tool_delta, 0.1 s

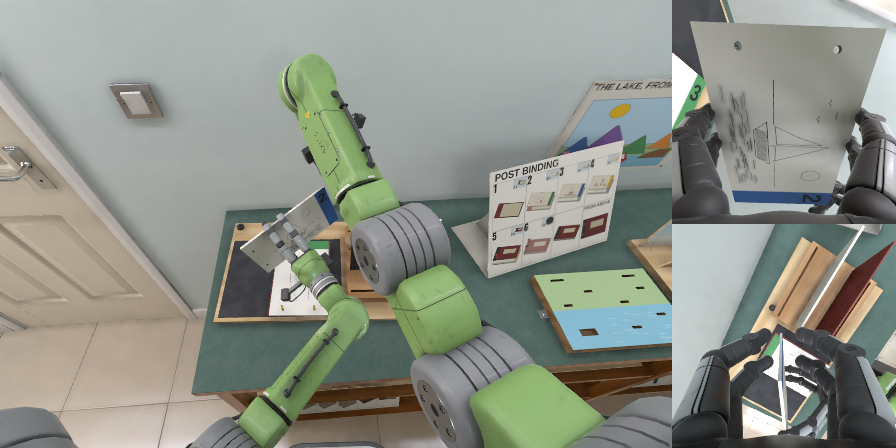R 9 506 542, 22 96 15, 55 1 -84, 26, tips 18 -21 147, 18 21 147, -18 21 146, -18 -21 147. L -120 621 467, -58 0 82, -24 -96 -17, 126, tips 18 80 142, 18 -79 142, -18 -79 142, -18 80 142. Base. Camera 794, 0 78 63, 100 0 0

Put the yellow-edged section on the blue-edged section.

R532519514498495512501t500500500i500500500m500500500r500499500 L502495497511509497500t500482506i500531508m500531508r500467509 B500500500
